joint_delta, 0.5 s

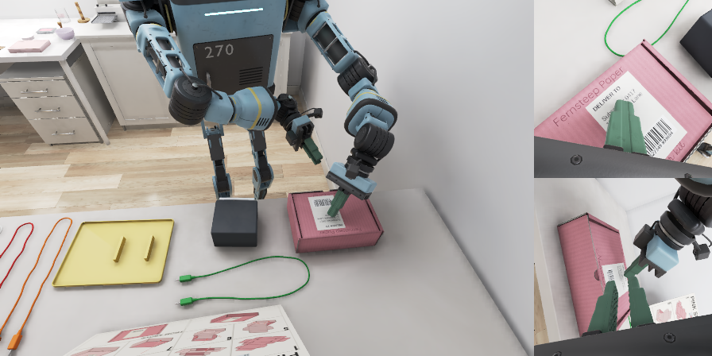R joints 86 -7 -112 90 -5 -90 24, 492 135 142, 95 15 -26, 27 -5 96, 14. L joints 74 20 -54 59 73 -64 -43, 654 110 101, 28 -51 -82, -91 -40 -6, 0. Torso joints 482. Base. Camera 993 -199 693, -63 23 -74, 32 95 1

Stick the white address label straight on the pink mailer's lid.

R499500499498499501501500 L465530500560489509523500 B500500500
